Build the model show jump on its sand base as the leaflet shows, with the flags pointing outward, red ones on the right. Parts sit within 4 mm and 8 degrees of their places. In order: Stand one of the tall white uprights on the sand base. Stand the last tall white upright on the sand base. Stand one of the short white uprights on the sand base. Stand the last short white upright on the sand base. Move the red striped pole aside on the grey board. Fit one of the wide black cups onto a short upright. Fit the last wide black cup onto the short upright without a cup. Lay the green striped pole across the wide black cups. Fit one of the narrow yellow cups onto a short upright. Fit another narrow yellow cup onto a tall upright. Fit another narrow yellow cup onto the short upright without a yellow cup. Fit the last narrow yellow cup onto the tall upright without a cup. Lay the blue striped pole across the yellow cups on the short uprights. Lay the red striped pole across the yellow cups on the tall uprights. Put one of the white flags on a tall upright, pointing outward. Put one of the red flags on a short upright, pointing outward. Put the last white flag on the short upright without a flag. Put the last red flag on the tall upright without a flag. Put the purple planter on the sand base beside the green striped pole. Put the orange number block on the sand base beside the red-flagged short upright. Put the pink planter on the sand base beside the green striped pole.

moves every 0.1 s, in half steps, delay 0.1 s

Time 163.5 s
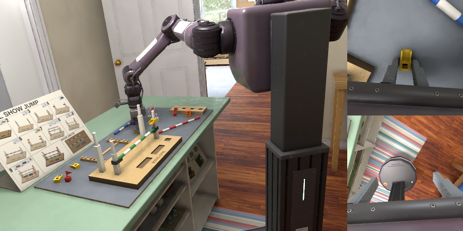C520 R599571604500600500599500514110e666494580 L441635582500600500498500600022e496518574

hold
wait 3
L497486501
L497464501500498500500
L502432496500490500500
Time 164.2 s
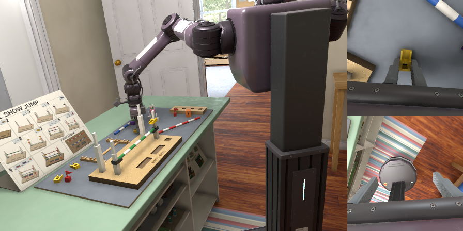C520 R599571604500600500599500514110e666494580 L441631582499600500497500600022e497515574

L507406488500480500500
L513394475500462500500
L519396465499446497500
L520402458499436497500
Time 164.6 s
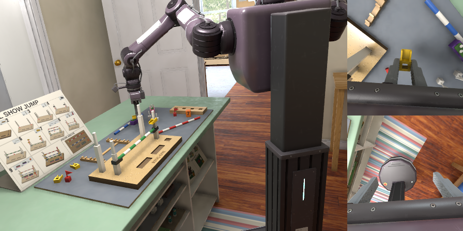C520 R599571604500600500599500514110e666494580 L444608577499600500470499595022e504497571

L521406455498430499500
L521406455498428499500
L521410455498428499500
L522428457499432497500
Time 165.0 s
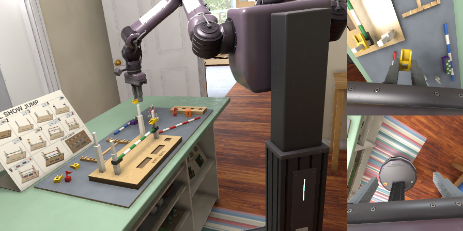C520 R599571604500600500599500514110e666494580 L448589568499600500430499571022e511483565

L520452463499440497500
L509494478498464499500
L498528495498488499500
L494532503
